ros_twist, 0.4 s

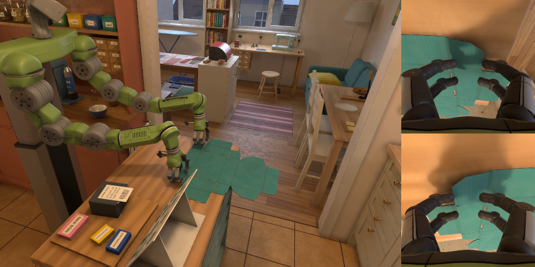R 656 -108 22, 19 7 -98, 16 98 10, 41, tips 18 -30 133, 18 26 130, -18 26 130, -18 -26 130. L 708 197 23, 15 -13 -98, 17 98 -10, 41, tips 18 30 133, 18 -26 131, -18 -26 131, -18 26 131. Base. Camera 883 -1008 808, -13 85 -51, 98 17 3

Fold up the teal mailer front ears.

right_twist: {linear: {x: 0.004, y: 0.025, z: 0.049}, angular: {x: 0.00, y: 0.00, z: 0.00}}
right_gripper: {position: 0.024}
right_thumb: {thumb_x: 0.000, thumb_y: 0.007, thumb_z: -0.006}
right_index: {index_x: 0.000, index_y: 0.000, index_z: 0.000}
right_middle: {middle_x: 0.000, middle_y: 0.000, middle_z: 0.000}
right_ring: {ring_x: 0.000, ring_y: 0.000, ring_z: 0.000}
left_twist: {linear: {x: -0.005, y: -0.025, z: 0.048}, angular: {x: 0.00, y: 0.00, z: 0.00}}
left_gripper: {position: 0.023}
left_thumb: {thumb_x: 0.000, thumb_y: -0.008, thumb_z: -0.007}
left_index: {index_x: 0.000, index_y: 0.000, index_z: 0.000}
left_middle: {middle_x: 0.000, middle_y: 0.000, middle_z: 0.000}
left_ring: {ring_x: 0.000, ring_y: 0.000, ring_z: 0.000}
cmd_vel: {linear: {x: 0.000, y: 0.000}, angular: {z: 0.000}}
